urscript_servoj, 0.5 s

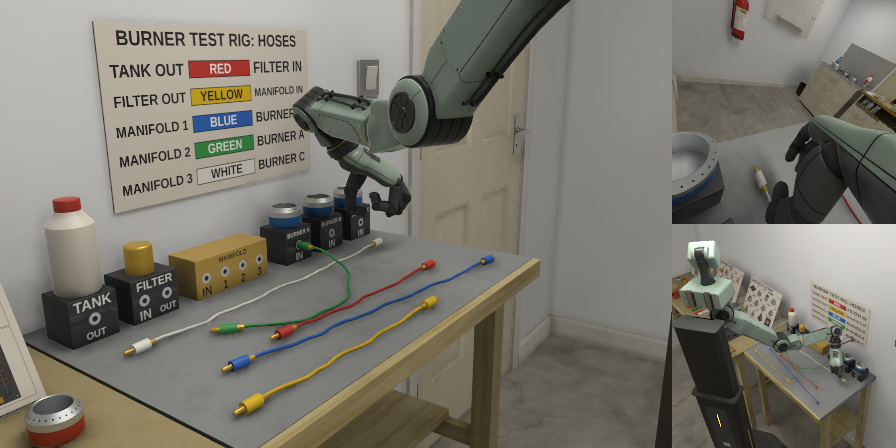R joints 55 39 55 -35 -104 119, 328 -576 68, 4 -15 -99, -100 -7 -3, 21, tips 22 28 128, 23 84 130, 8 53 89, -13 49 80. Torso joints 789. Base. Camera 304 675 383, 8 -96 -25, -100 -8 -2
servoj([0.9581, 0.6778, 0.9550, -0.6162, -1.8165, 2.0721])
rq_move(209)
set_thumb([0.022, 0.028, 0.128])
set_index([0.023, 0.084, 0.130])
set_middle([0.008, 0.053, 0.089])
set_ring([-0.013, 0.049, 0.080])
set_torso([0.789])
set_base([0.000, 0.000, 0.0000])

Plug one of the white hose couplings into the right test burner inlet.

servoj([0.9583, 0.6766, 0.9704, -0.6186, -1.8280, 2.0625])
rq_move(208)
set_thumb([0.022, 0.027, 0.129])
set_torso([0.745])
